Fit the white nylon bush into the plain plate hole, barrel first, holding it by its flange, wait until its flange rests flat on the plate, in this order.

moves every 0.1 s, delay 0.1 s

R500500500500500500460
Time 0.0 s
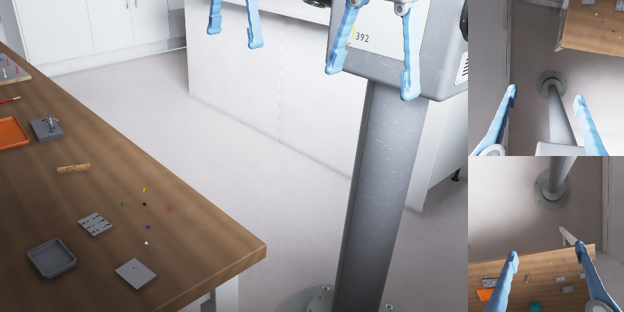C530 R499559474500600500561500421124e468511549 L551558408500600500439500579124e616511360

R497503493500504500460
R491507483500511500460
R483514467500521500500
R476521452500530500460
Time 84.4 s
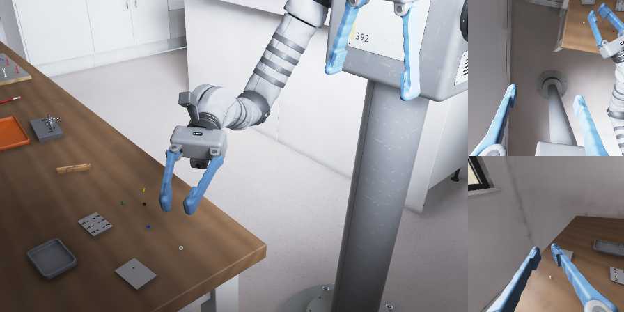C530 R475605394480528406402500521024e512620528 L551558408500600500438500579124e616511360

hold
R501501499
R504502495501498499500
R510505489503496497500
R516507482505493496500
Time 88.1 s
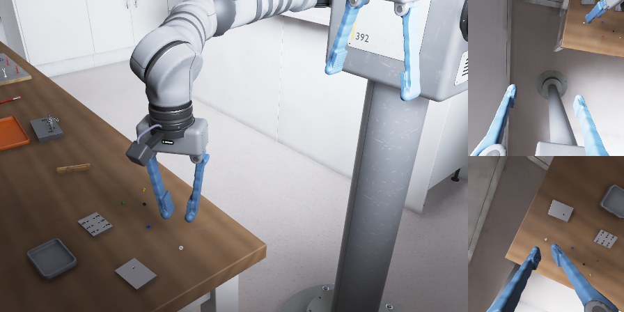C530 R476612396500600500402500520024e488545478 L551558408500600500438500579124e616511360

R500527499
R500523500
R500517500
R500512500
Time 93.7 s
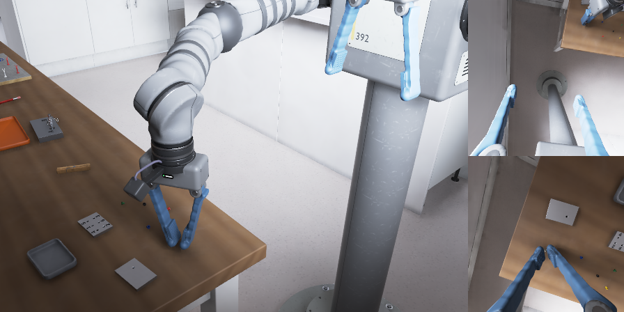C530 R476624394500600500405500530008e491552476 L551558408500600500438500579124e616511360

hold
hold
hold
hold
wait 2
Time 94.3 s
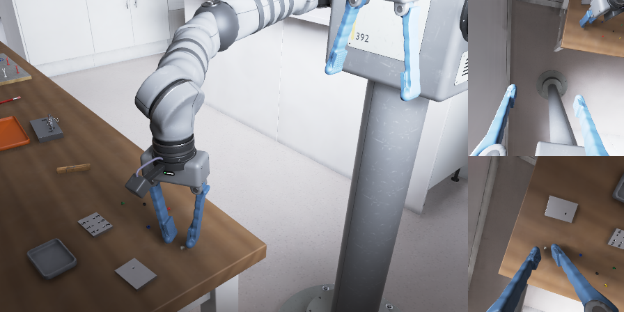C530 R476624395500600500405500530024e490552478 L551558408500600500438500579124e616511360

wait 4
R499502498500512500500
R499505496500524500500
R498507495500536500500
R499509496500540500500
R498508497500537500500
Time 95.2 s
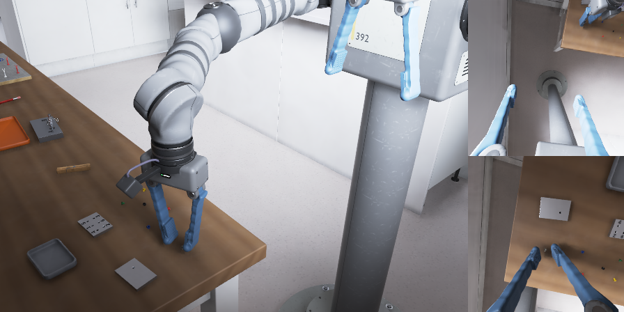C530 R476625394500600500416500555024e492554476 L551558408500600500438500579124e616511360

R499507498500530500500
R500506499500518500500
R500507500500509500500
R500507500
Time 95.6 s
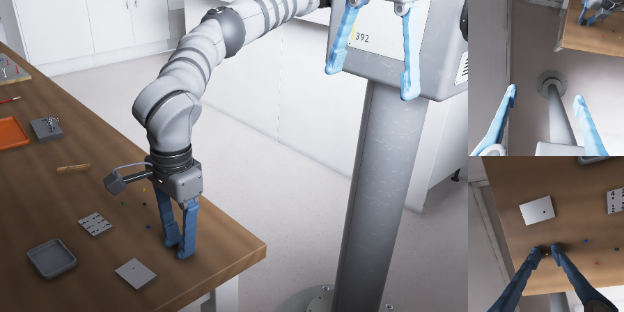C530 R475627394500600500437500578024e493555475 L551558408500600500438500579124e616511360

R500506500
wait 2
R500506500500500500490
R500506500500500500490
R500506500500500500490
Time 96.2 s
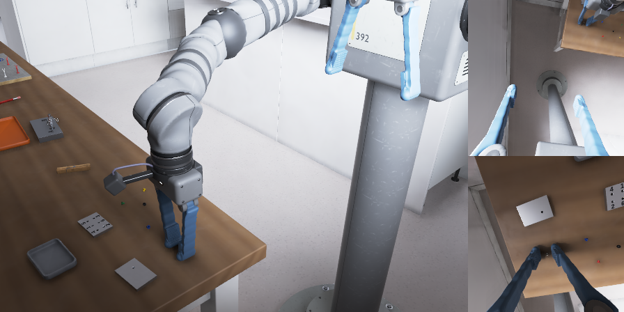C530 R475628394500600500439500579024e494555475 L551558408500600500439500579124e616511360

R500506500500500500490
R500505500500499500493
hold
R500504500500499500503
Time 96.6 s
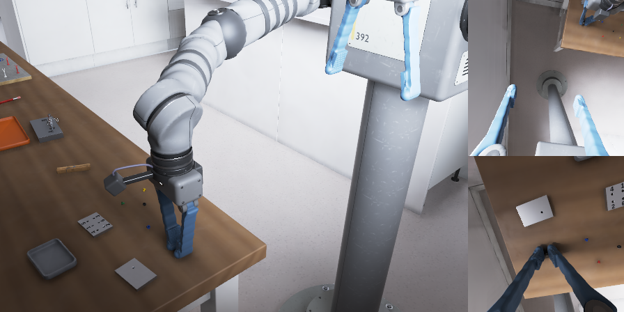C530 R475628394500600500439500579005e494556475 L551558408500600500438500579124e616511360

R500504500500500500500
hold
hold
hold
hold
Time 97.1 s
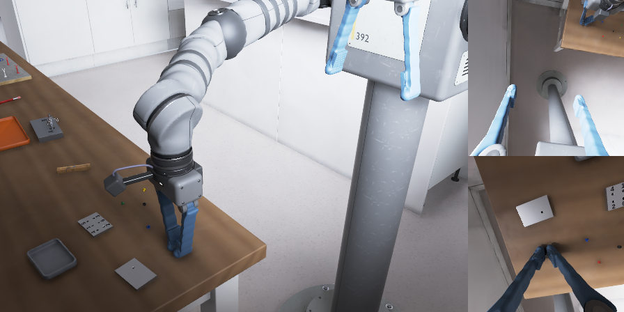C530 R475628394500600500439500579005e494556475 L551558408500600500438500579124e616511360

R500502500
R500499501
R500496501
R501492501e497500503
R504491504
R509492508
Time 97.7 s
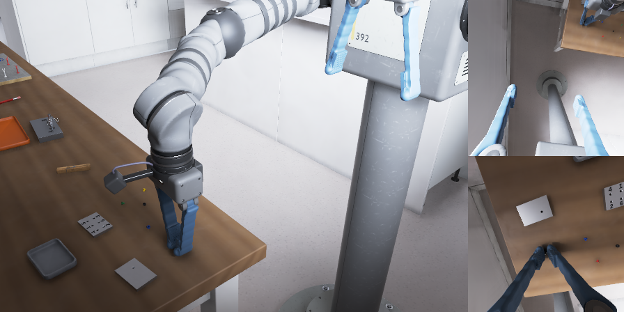C530 R475627394500600500439500579006e493555475 L551558408500600500438500579124e616511360

R513496512
R514498514
R510500510
hold
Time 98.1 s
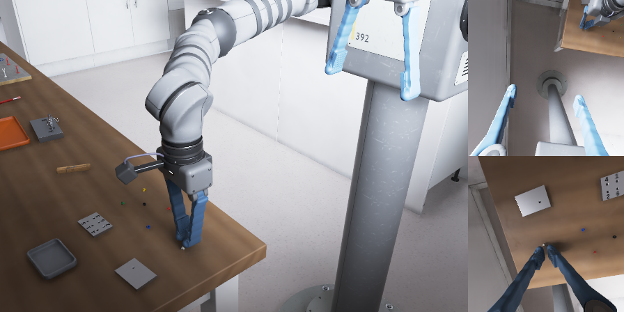C530 R480626397500600500439500579006e488556480 L551558408500600500439500579124e616511360

hold
hold
hold
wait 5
R500500499500507500514
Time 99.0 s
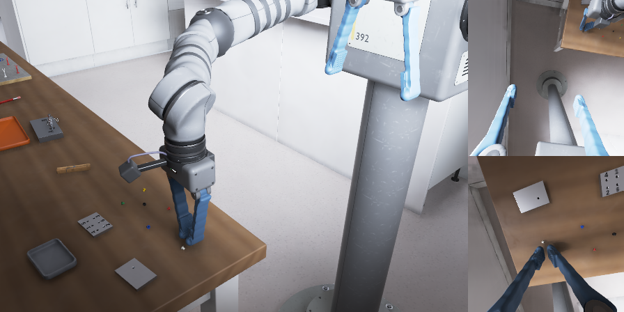C530 R480626398500600500439500579006e487557481 L551558408500600500438500579124e616511360

R499500499500515500500
R498500498500527500500
R496500497500536500500
R496499496500542500500
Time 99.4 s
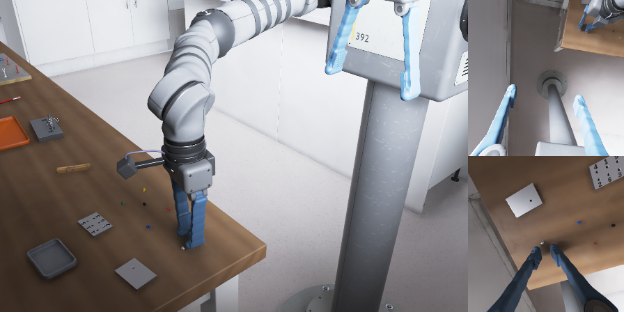C530 R480626398500600500455500589020e488557481 L551558408500600500438500579124e616511360

R496500496500544500500
R496500496500544500500e505499495
R496500496500544500500
R496500496500544500500
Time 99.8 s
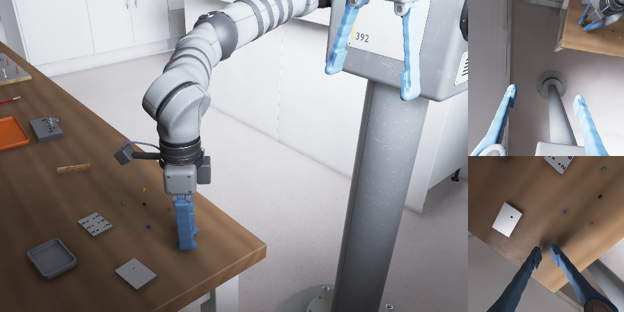C530 R478625396500600500504500600020e489558479 L551558408500600500438500579124e616511360

R496500496500543500500e504497495
R496500497500539500500
R497499497500533500500
R498499498500524500500
